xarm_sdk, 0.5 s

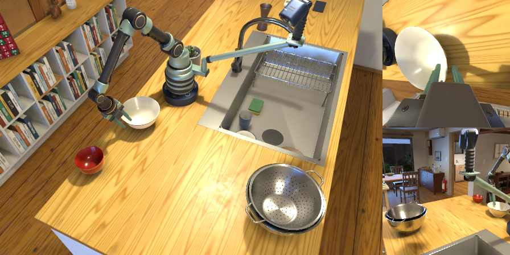R 319 -102 993, -37 12 -92, 88 -28 -39, 28. Camera 999 521 1968, -59 -28 -76, -42 91 -1
arm.set_servo_cartesian([318.8, -102.1, 993.1, -157.2, -0.1, 72.5])
arm.set_gripper_position(303)

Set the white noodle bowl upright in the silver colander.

arm.set_servo_cartesian([319.4, -101.3, 993.9, -157.2, -0.1, 72.5])
arm.set_gripper_position(5)
